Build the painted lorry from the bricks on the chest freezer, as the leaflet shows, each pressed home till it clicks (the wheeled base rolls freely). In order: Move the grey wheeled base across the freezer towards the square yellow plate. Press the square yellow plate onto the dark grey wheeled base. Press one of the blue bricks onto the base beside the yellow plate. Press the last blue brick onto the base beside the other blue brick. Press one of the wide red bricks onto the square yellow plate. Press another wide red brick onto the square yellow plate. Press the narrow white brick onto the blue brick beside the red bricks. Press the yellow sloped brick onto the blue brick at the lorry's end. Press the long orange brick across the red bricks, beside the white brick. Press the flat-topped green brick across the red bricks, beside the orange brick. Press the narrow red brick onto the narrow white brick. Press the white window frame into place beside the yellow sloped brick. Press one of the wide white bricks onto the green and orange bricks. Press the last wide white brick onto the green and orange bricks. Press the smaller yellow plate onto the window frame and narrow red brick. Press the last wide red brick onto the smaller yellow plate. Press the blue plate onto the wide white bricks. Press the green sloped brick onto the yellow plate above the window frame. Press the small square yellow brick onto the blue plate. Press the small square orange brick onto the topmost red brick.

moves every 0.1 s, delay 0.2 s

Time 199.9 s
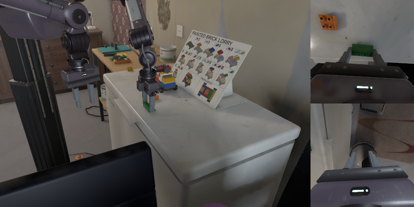C528 R439592423500600500425500434038e390496375 L493614463500600500540500408062e473506520

L518464537500532501500e510461547
L519469541501535501500e508471551
L520472541501536501500e505477551
L520475541500536501500e502480551
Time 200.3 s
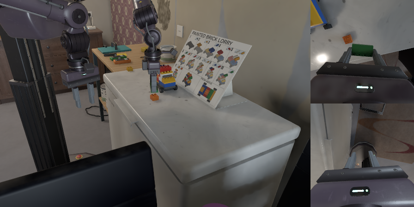C528 R439592423500600500425500434038e390496375 L499596476501600500502500400062e477490533

L520481541500536500500e500486550
L520488541500537500500e500496549
L519497540501536500500e499502544
L519504538501533500500e498506540
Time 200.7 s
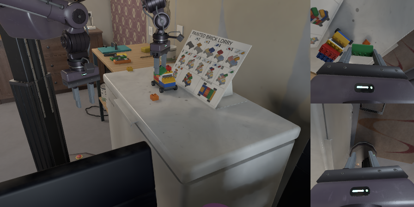C528 R439592423500600500425500434038e390496375 L507585495500600500450500414062e478482552

L515509531501527500500e497506534
L512510523500521500500e498509527
L507510513500513500500e498507520
L504509506500506500500
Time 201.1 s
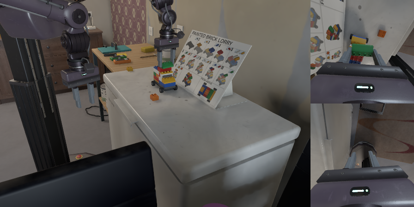C528 R439592423500600500425500434038e390496375 L514585512500600500415500447062e478485565

L502509501
L501510499
L501511498
L501509499
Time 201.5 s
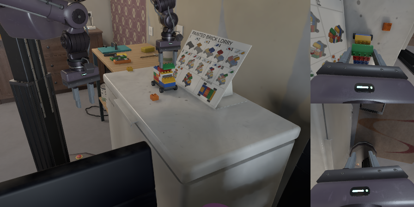C528 R439592423500600500425500434038e389496375 L516588516500600500409500459062e478488568

L501506500
L501505501
hold
hold
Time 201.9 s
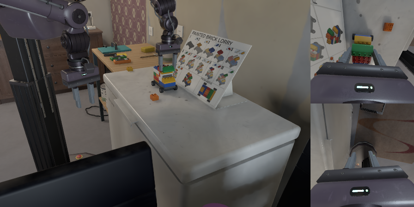C528 R439592423500600500425500434038e389496375 L516592516500600500409500459062e478490568

L501501498
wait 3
L501501499
L501500499
hold
hold
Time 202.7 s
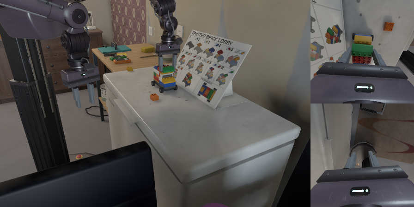C528 R439592423500600500425500434038e389496375 L516592517500600500409500458062e478490568

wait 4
L500502499
L499503499
L500503499
L501503499
hold
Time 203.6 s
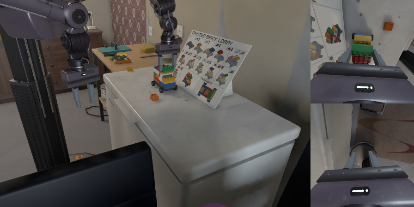C528 R439592423500600500425500434038e389496375 L515592517500600500409500458062e478490568

L501503498
L501504498
L501504499
L501506499
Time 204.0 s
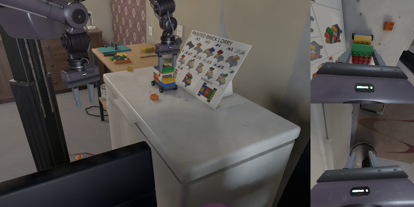C528 R439592423500600500425500434038e389496375 L515593517500600500409500458062e478490568

L501508499
L501510499
L501511499
L500511500
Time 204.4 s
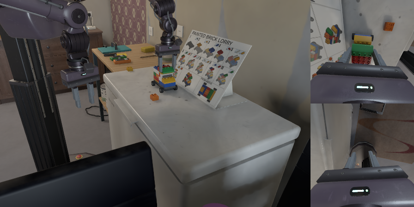C528 R439592423500600500425500434038e390496375 L515593517501600500409500458062e478491568

L500512500
hold
hold
hold
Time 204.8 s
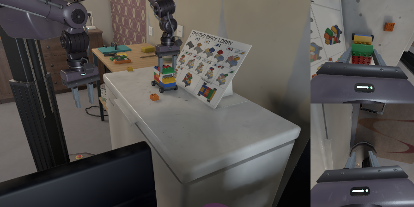C528 R439592423500600500425500434038e390496375 L515594517500600500409500458062e479491567

L500508501
L500504501
L500503500
L500502500501500501513
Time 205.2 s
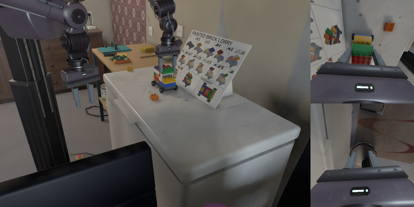C528 R439592423500600500425500434038e390496375 L515594516500600500409500458062e479491567

hold
hold
L501502498
hold
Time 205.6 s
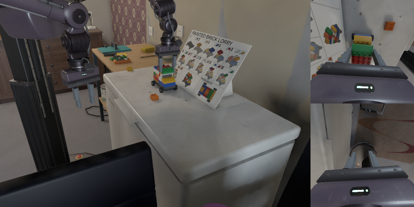C528 R439592423500600500425500434038e390496375 L515594517500600500409500458062e479491567

hold
L501501499
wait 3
L502497499
L501491499500499500500
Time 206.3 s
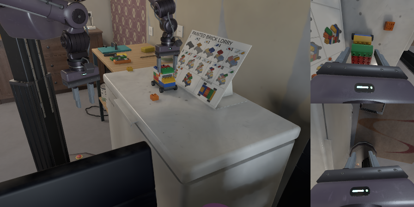C528 R439592423500600500425500434038e389496375 L515594517500600500409500458075e479491567

L499480500500497500500
L497471504500494500469
L493473510500486500500
L488482517500478500500
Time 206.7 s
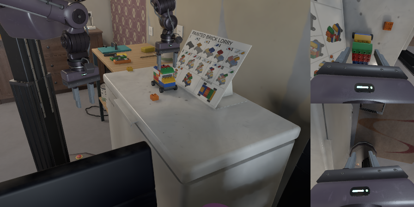C528 R439592423500600500425500434038e389496375 L515590517500600500410500457075e478488569

L483492524500470500500
L480498529500464500500
L478501532501461501500e479504546
L478502532501460501500e477506544
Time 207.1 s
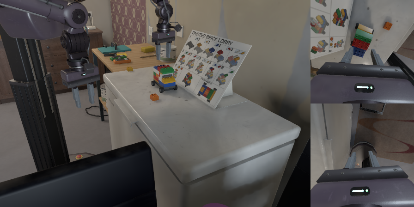C528 R439592423500600500425500434038e389496375 L509580525500600499428500430047e474486581

L477504531501460500500e474510544
L477507530500460500500e471513543
L478512531500460501500e469515541
L478517531500460501500
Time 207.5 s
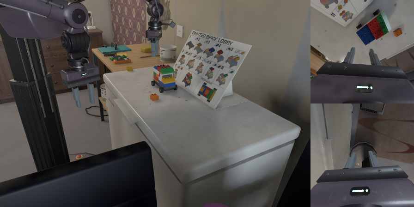C528 R439592423500600500425500434038e389496375 L499580540500600500480500402044e466489597

L478520531501461500500
L478520532501461500500
L478520531501460500500
L477520531500460500500
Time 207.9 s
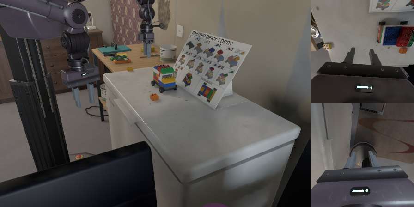C528 R439592423500600500425500434038e389496375 L489586554500600500539500408044e455495610

L477520531500461501500
L478520531500461501500
L478521531501460500500
L478521531501460500500e449508517
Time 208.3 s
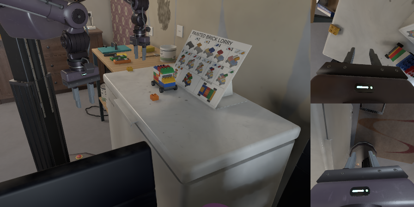C528 R439592423500600500425500434038e389496375 L479593567500600499580500441044e439503621

L478520530500462500500
L479520530501463500500
L483519524501468500500
L487518518500476500500
